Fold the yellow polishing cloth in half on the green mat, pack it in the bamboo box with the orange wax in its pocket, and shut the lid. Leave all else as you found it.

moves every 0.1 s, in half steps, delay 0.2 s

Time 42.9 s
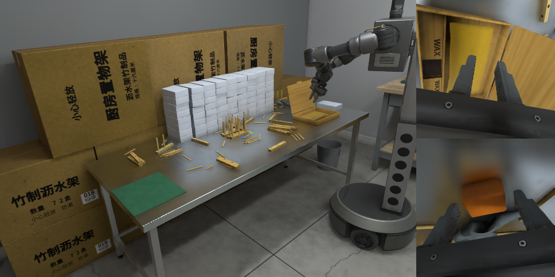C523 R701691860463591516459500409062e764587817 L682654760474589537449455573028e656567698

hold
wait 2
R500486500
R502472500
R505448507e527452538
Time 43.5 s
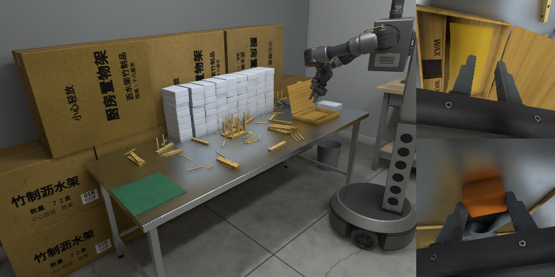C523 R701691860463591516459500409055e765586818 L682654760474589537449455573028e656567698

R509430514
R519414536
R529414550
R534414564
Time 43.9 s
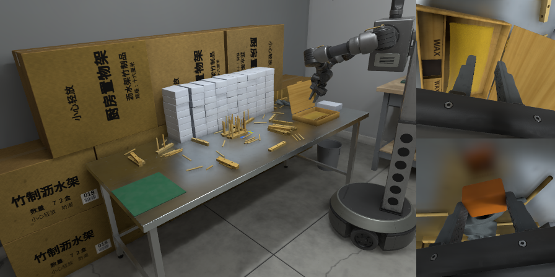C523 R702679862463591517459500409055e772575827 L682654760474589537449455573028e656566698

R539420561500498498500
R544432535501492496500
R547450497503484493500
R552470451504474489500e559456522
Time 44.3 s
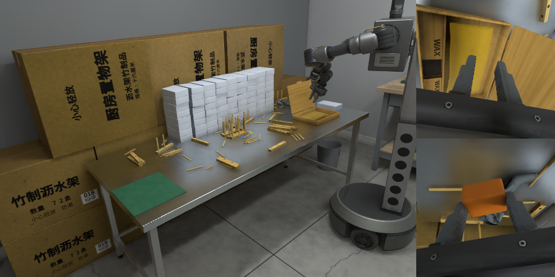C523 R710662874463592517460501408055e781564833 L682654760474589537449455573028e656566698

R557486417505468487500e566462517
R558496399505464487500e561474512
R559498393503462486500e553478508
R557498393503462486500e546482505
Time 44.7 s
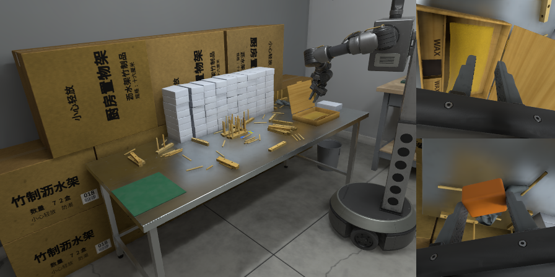C523 R721657863468594513478506403055e794557836 L682654760474589537449455573028e656567698

R559502393503462486500e538486503
R557500395502462488500
R557500393500460488500
R549500393501456486500
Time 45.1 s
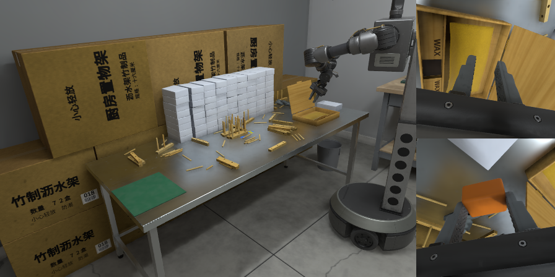C523 R733656841474596508506510401055e803553837 L682654760474589537449455573028e656567698

R536504397501452486500
R508512398499438485500e445502500
R481520399495426483500e405510494
R456526400493414482500e378516487
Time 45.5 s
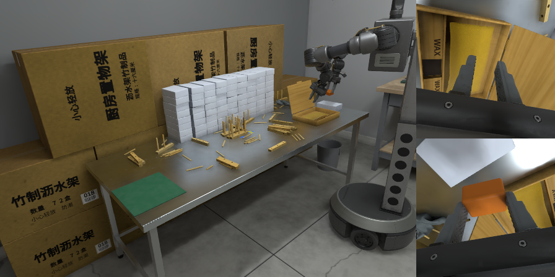C523 R742657819481598501539509408055e800554837 L682653760474589537449455573028e656567698

R446528402491410484500e367524474
R443528405488410488500e368518466
R443528403483408491500
R445528404479408494500
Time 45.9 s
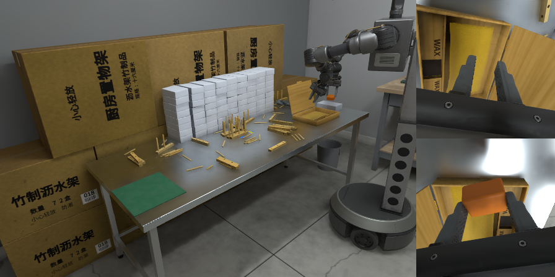C523 R733662799496599489585497448055e774557832 L682654760474589537449455573028e656567698

R445528404476410497500
R445528406473412501500
R446528410471416503500e399522423
R456532424475432505500e416524427
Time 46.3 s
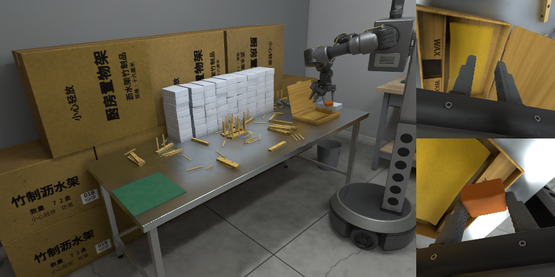C523 R721668779512596476599491512055e750563820 L682654760474589537449455573028e656567698

R468536443479450504500
R482532468487470504500
R494524489
R498512498500498502500
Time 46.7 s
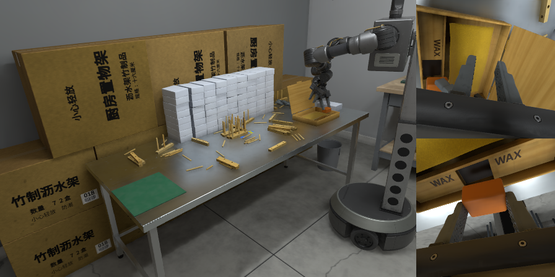C523 R713675764523592467583499555055e736568807 L682654760474589537449455573028e656566698

hold
hold
hold
hold
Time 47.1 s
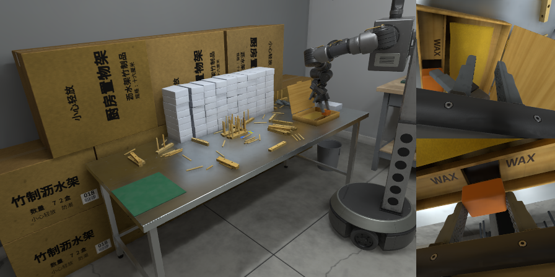C523 R712678764523592467582500558055e736569806 L682654760474589537449455573028e656566698

hold
R500502502
R500506502
R500508502
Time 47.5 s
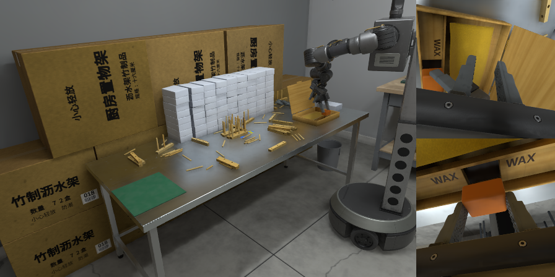C523 R712678764523592467582500557055e736569806 L682654760474589537449455573028e656566698

R500510500
R500510500
R500510500
R500510500
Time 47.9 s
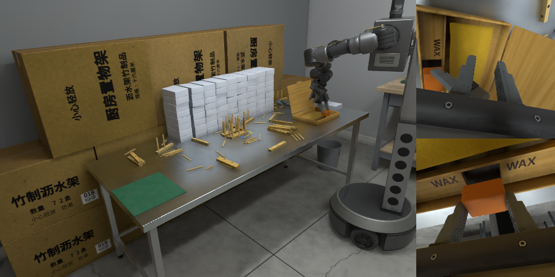C523 R712680764523592467582500557055e736571805 L682654760474589537449455573028e656566698

R500510500
R500510500
R500510500
R500510498
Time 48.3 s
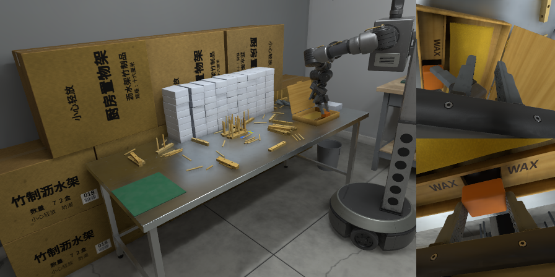C523 R712682764523592467582500557055e735573804 L682654760474589537449455573028e656566698

R500510498
R500510500
R500510500
R500510500e506516499
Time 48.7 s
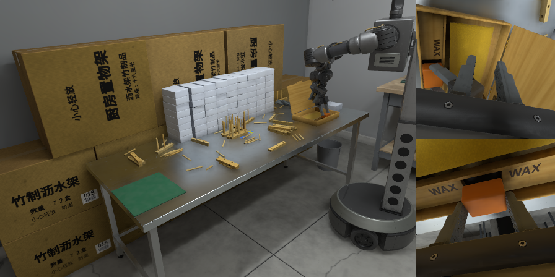C523 R712684764523592467582500557055e735574803 L682654760474589537449455573028e656566698

R500510500e509520498
R502510500e505516497
R500510500
R500510500
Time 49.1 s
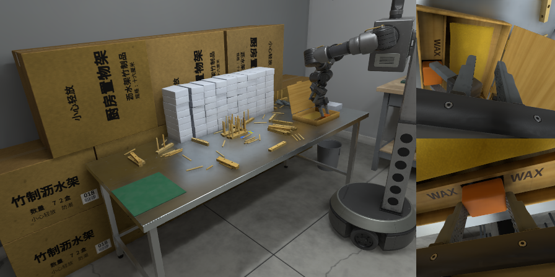C523 R712686764523592467582500557055e736577802 L682653760474589537449455573028e656566698

R500510500
R500510500
R500508500500502500513
hold
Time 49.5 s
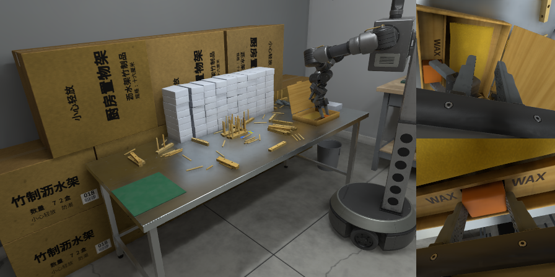C523 R712689764523592467582500557055e736579801 L682654760474589537449455573028e656567698

hold
R500500500
hold
hold
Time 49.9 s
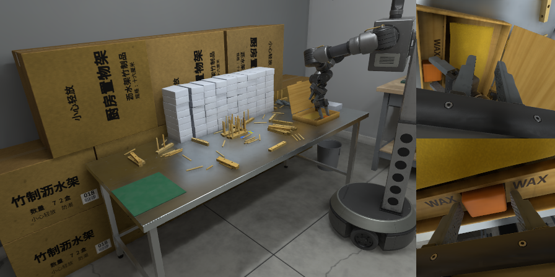C523 R712689764523592467582500557068e736580801 L682654760474589537449455573028e656567698

hold
R500486500 L502490513503502496506
R502470498 L504478529505504493511
R508450500 L508460554511510488500
R522436502 L510444573514514482507
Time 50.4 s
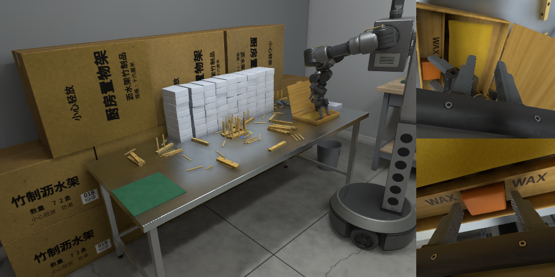C523 R712687764523592467582500557068e737578803 L682652763477589539449454573037e655565697

R550434506 L511432588519516477500
R578442507 L514428594521516478505
R600450509e567464566 L513428598521516478500e497476506
R612454510e573466563 L513426598521516478500e502476511
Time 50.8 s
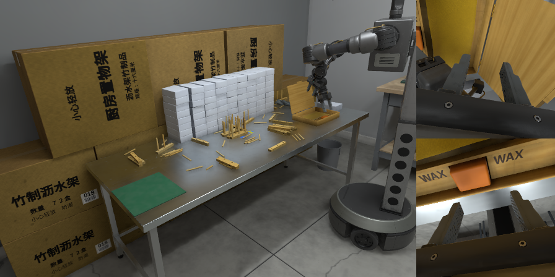C523 R721674765522592467582500557068e744569814 L685639780494586551450453573049e653561697

R616456510 L501424590520514479500e504478511
R616458510 L484428580517510485500e507474516
R614456510 L466438569512506490500
R615456508 L458456557
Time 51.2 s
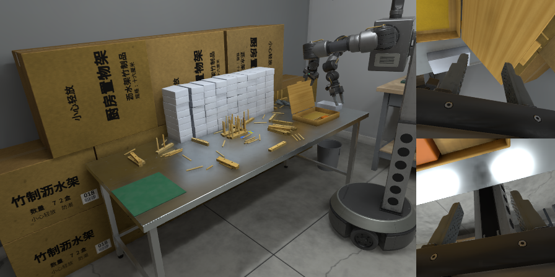C523 R745665767522592467582500557068e761563826 L685624798511578561450451572049e654555700

R611458507e597486535 L468490547502502498500
R604464508e603496528 L482518539
R580472507 L497532528
R552482504 L501526516
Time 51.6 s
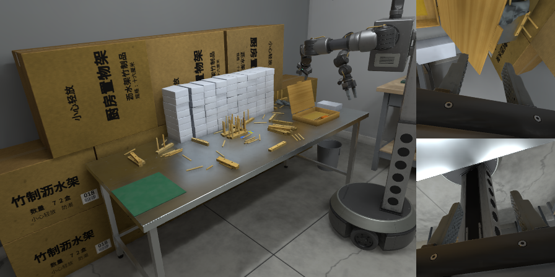C523 R767656768522592467582500557068e781560834 L679621809514577563450450571049e659553705

R522490500 L501514506
R504496499 L498506500
hold
R500500500
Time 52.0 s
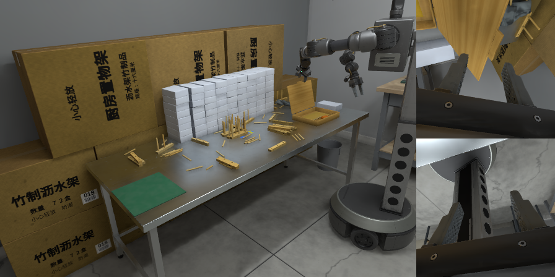C523 R774653769522592467582500557068e788558835 L679624811514577563450450571049e662556707

L502502502
L497512507
L492524511
L487538516
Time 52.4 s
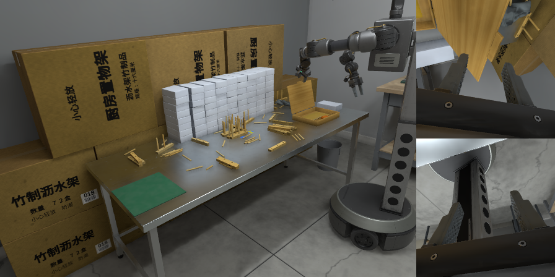C523 R775653769523592467582500557068e788558835 L679625812514576563450450571049e663556708

L488544520
L494534509
L508516491502498502500
L523500468501498504500
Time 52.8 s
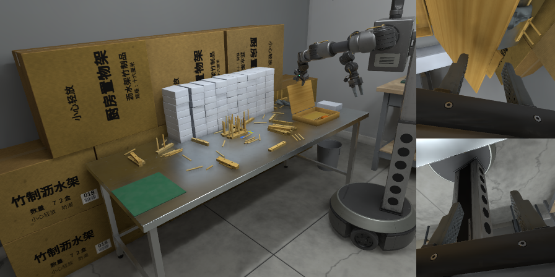C523 R774654769523592467582500557068e788558835 L676633815514577563450450571049e669561711

L535490446501498506500
L547484428500496508500
L556484421502496509500e450494452
L561492418502496509500e463498460
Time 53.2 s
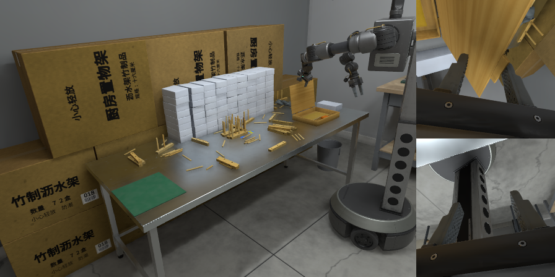C523 R774653769523592467582500557068e788558835 L683632805509577564451448570049e659562703

L563506415502496511500e474510466
L563526415502496511500e487524475
L559544416500496508500
L554558423500496508500
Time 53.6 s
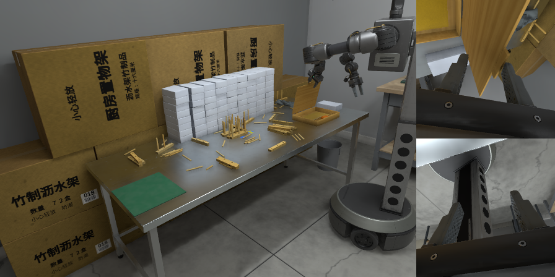C523 R774654769523592467582500557068e788558835 L694632790502576566453443567049e654562697

L551568428500496508500
L547576436502496509500
L544582443503496507500e519560485
L539592448501496506500e524556490
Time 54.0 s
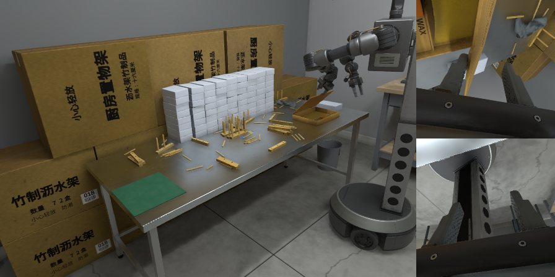C523 R774653769523592467582500557068e788558835 L706646773495574567454439565049e655576692

L533594456500496508500e529548499
L523592464502496509500
L518584473503498507500
L512570482501498504500e530536502
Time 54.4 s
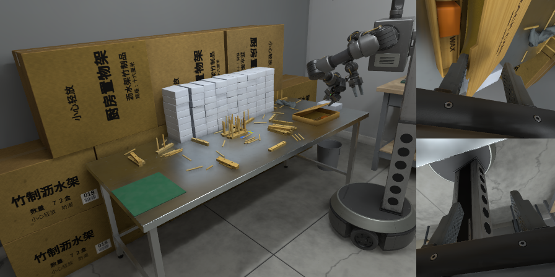C523 R774653769523592467582500557068e788558835 L713665763489573567456436563049e661586692

L508556489501498504500e528540493
L503544493e523538488
L503532496502498502500e516528489
L500520498e510520490
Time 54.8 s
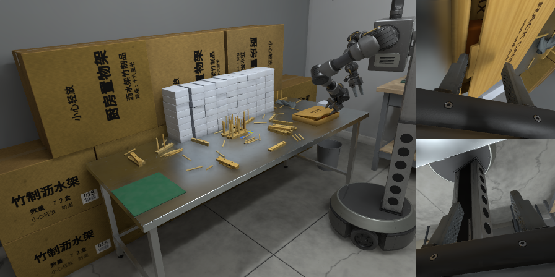C523 R774653769523592467582500557068e788558835 L715678761486572568457434562049e667594691

L500514498e506516489
L498508500e504514489
L500508500e504514489
L500508500e504516489
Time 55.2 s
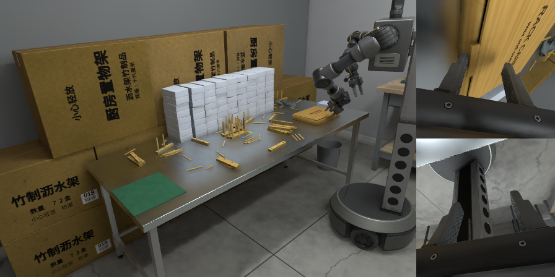C523 R774653769523592467582500557068e788558835 L715682760485572568457433561049e669598689

L500508500e504514489
L500508500e505510493
L500508500500500502500e506506499
Le505508497
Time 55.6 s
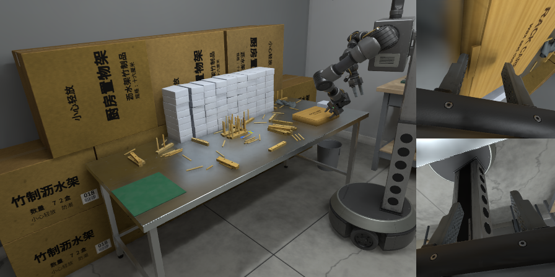C523 R774653769523592467582500557068e788558835 L715683760484572568457433561049e670601686

L502504500
hold
hold
hold
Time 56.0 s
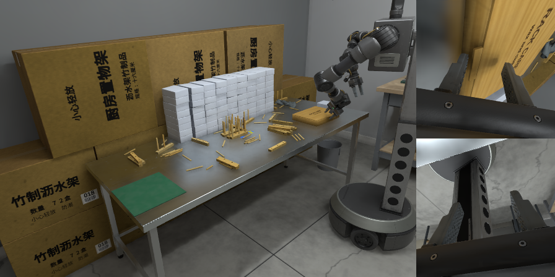C523 R774653769523592467582500557068e788558835 L715684760484572568458433561049e671602686

L504496491
L508488479500500500508
L503468466
L490448455502500500511
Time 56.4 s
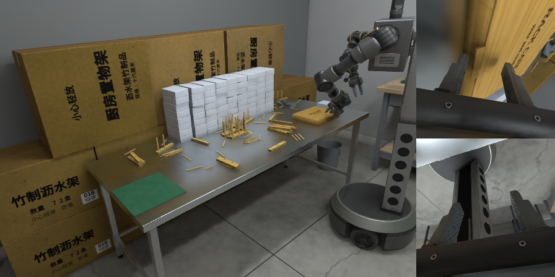C523 R774654769523592467582500557068e788558835 L716683758484572568458433561049e670601686

L469428449
L457418451
L458428463e441464456
L470450476e462488452
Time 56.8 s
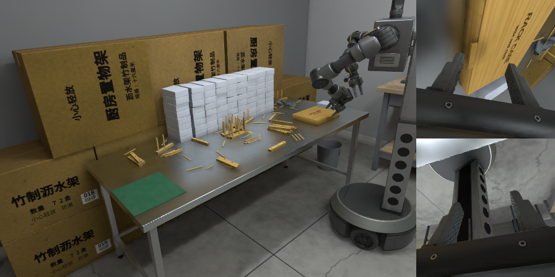C523 R774654769523592467582500557068e788558835 L711670749484572568458433561060e659593681

L486476487e484500468
Le496498491
L500498502
hold
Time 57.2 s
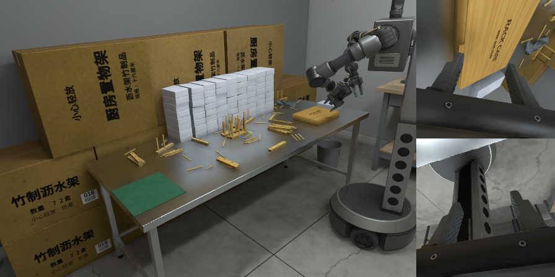C523 R774653769523592467582500557068e788558835 L707663745484571568458433561060e654591675

hold
hold
hold
hold
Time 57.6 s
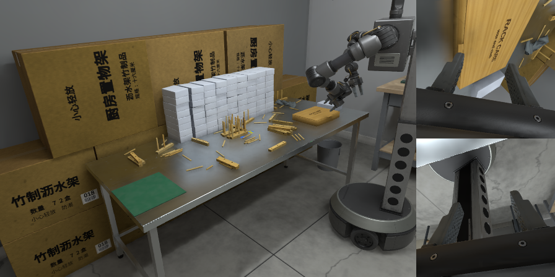C523 R774654769523592467582500557068e788558835 L707663746484571568458433561060e654591675

hold
hold
hold
hold
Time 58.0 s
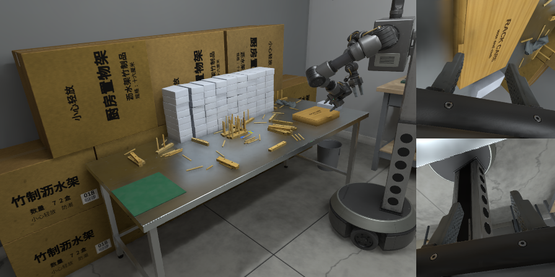C523 R774654769523592467582500557068e788558835 L707663746484571568458433561060e654591675

hold
hold
hold
hold
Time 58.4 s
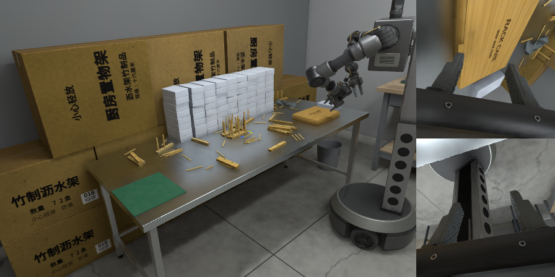C523 R774653769523592467582500557068e788558835 L707663746484571568458433561060e654591675

done
